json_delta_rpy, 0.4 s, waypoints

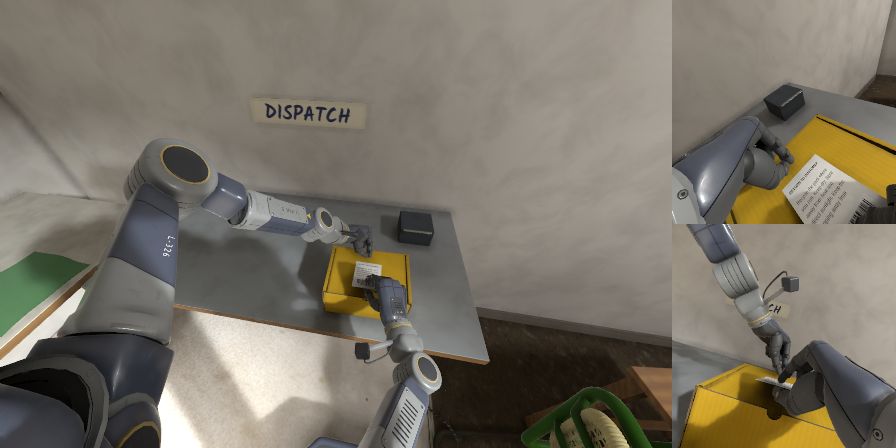R 493 -5 134, 65 46 -60, 70 -6 72, 0, tips 17 36 123, 16 57 125, 6 45 63, -10 43 56, -22 42 51. L 610 4 124, -5 -35 -93, -90 42 -11, 0, tips 9 -43 121, 20 -47 124, 6 -44 68, -10 -42 60, -22 -40 55. Base. Head 10 42. Camera 116 16 686, 73 13 -67, 17 -98 0

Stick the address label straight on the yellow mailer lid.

{"right": {"position": {"x": 4.0, "y": -0.4, "z": -0.7}, "thumb": {"thumb_x": -0.1, "thumb_y": 0.4, "thumb_z": -0.6}, "index": {"index_x": 0.1, "index_y": 0.1, "index_z": 0.2}, "middle": {"middle_x": 0.0, "middle_y": -0.7, "middle_z": -0.2}, "ring": {"ring_x": -0.1, "ring_y": 0.2, "ring_z": -0.2}, "little": {"little_x": 0.3, "little_y": 0.0, "little_z": 0.1}}, "left": {"position": {"x": -5.6, "y": -1.8, "z": 7.7}, "thumb": {"thumb_x": 2.9, "thumb_y": 2.0, "thumb_z": 0.0}, "index": {"index_x": 0.3, "index_y": -3.1, "index_z": 1.0}, "middle": {"middle_x": 0.0, "middle_y": 0.0, "middle_z": 0.1}, "ring": {"ring_x": -0.2, "ring_y": 0.0, "ring_z": -0.5}, "little": {"little_x": 0.4, "little_y": 0.0, "little_z": 0.1}}, "base": {"forward": 0.1, "left": 0.2, "turn_left": 0.0}}
